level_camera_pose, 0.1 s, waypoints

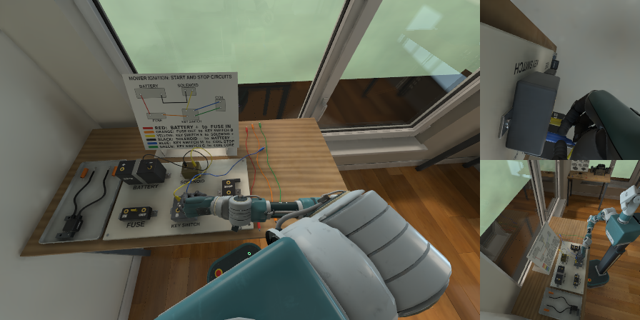R -193 567 206, -57 41 71, -81 -14 -56, 0, tips 16 37 106, 18 56 109, 6 45 63, -10 43 56, -22 42 51. Base. Head -29 57. Camera 645, 0 84 54, 100 0 0
R452642302443541571419486444000t500500500i500500500m500500500r500500500l500500500 B500500500 E500500

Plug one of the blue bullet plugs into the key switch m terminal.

R452642301444542572418487444000t500499500i500501500 E501500
